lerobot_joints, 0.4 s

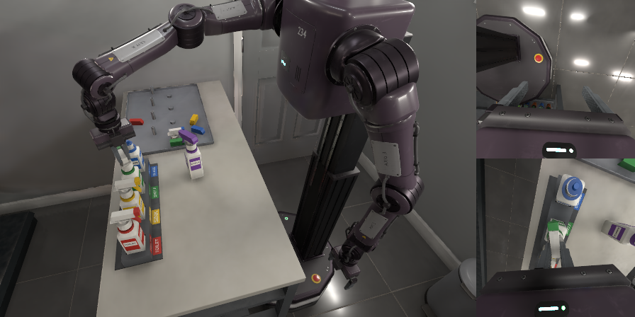R joints 89 -2 -116 30 -75 23 15, 638 -94 1051, -1 1 -100, -94 -35 0, 16. L joints -22 20 -58 34 8 -5 59, -59 281 568, -1 0 -100, 0 100 0, 110. Torso joints 904. Base. Camera 453 595 1625, -20 -70 -69, -96 28 0
{"right_j1.pos": 89.1, "right_j2.pos": -2.0, "right_j3.pos": -116.4, "right_j4.pos": 30.4, "right_j5.pos": -75.1, "right_j6.pos": 22.6, "right_j7.pos": 15.1, "right_grip.pos": 14, "left_j1.pos": -22.0, "left_j2.pos": 20.5, "left_j3.pos": -58.1, "left_j4.pos": 33.9, "left_j5.pos": 7.9, "left_j6.pos": -5.5, "left_j7.pos": 59.2, "left_grip.pos": 100, "t1.pos": 903.6, "forward.pos": 0.0, "left.pos": 0.0, "turn_left.pos": 0.0}

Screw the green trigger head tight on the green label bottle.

{"right_j1.pos": 88.9, "right_j2.pos": -2.7, "right_j3.pos": -116.5, "right_j4.pos": 29.6, "right_j5.pos": -75.4, "right_j6.pos": 21.8, "right_j7.pos": 65.4, "right_grip.pos": 0, "left_j1.pos": -22.1, "left_j2.pos": 20.5, "left_j3.pos": -58.1, "left_j4.pos": 34.1, "left_j5.pos": 7.9, "left_j6.pos": -5.5, "left_j7.pos": 59.2, "left_grip.pos": 100, "t1.pos": 903.4, "forward.pos": 0.0, "left.pos": 0.0, "turn_left.pos": 0.0}
